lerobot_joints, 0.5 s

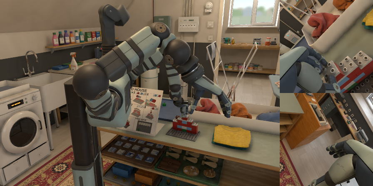R joints 170 59 50 103 84 -19 -53, 435 -357 441, 0 0 -100, 100 0 0, 81, tips 13 -10 103, 18 89 104, 3 90 105, -11 90 102. L joints 130 -3 -7 127 25 17 74, 435 341 110, 14 -5 -99, -37 -93 0, 16, tips 15 -19 90, 16 -58 92, 5 -38 53, -8 -36 47. Torso joints 795. Base. Camera 311 -975 701, -12 94 -31, 99 12 -2
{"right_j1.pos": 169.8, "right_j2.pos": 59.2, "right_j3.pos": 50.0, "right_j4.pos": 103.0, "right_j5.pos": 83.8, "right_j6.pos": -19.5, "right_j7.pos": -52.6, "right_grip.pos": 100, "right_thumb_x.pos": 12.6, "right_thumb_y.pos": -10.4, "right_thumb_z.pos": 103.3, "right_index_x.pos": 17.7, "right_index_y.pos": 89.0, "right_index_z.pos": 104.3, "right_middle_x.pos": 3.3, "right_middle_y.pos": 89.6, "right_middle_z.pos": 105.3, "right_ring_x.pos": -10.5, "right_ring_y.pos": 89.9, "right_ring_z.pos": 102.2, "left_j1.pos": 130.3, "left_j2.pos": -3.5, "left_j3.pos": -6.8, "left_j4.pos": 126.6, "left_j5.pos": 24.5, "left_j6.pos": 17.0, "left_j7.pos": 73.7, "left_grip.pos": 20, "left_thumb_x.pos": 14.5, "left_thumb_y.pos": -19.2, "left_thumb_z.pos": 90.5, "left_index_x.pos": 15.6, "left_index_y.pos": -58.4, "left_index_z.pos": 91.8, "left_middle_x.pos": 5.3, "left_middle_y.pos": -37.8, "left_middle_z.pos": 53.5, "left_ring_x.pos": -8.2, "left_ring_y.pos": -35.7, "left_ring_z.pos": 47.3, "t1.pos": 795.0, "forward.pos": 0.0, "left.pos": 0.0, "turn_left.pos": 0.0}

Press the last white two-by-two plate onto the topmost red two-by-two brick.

{"right_j1.pos": 169.9, "right_j2.pos": 59.3, "right_j3.pos": 50.0, "right_j4.pos": 103.1, "right_j5.pos": 83.9, "right_j6.pos": -19.5, "right_j7.pos": -52.6, "right_grip.pos": 100, "right_thumb_x.pos": 12.5, "right_thumb_y.pos": -10.3, "right_thumb_z.pos": 103.3, "right_index_x.pos": 17.8, "right_index_y.pos": 89.0, "right_index_z.pos": 104.3, "right_middle_x.pos": 3.3, "right_middle_y.pos": 89.6, "right_middle_z.pos": 105.3, "right_ring_x.pos": -10.6, "right_ring_y.pos": 89.9, "right_ring_z.pos": 102.2, "left_j1.pos": 130.4, "left_j2.pos": -3.4, "left_j3.pos": -7.0, "left_j4.pos": 126.7, "left_j5.pos": 24.4, "left_j6.pos": 17.0, "left_j7.pos": 73.4, "left_grip.pos": 23, "left_thumb_x.pos": 14.5, "left_thumb_y.pos": -17.0, "left_thumb_z.pos": 90.7, "left_index_x.pos": 15.5, "left_index_y.pos": -59.4, "left_index_z.pos": 91.9, "left_middle_x.pos": 5.3, "left_middle_y.pos": -37.8, "left_middle_z.pos": 54.3, "left_ring_x.pos": -8.2, "left_ring_y.pos": -35.8, "left_ring_z.pos": 47.2, "t1.pos": 795.1, "forward.pos": -0.2, "left.pos": 0.0, "turn_left.pos": 0.0}
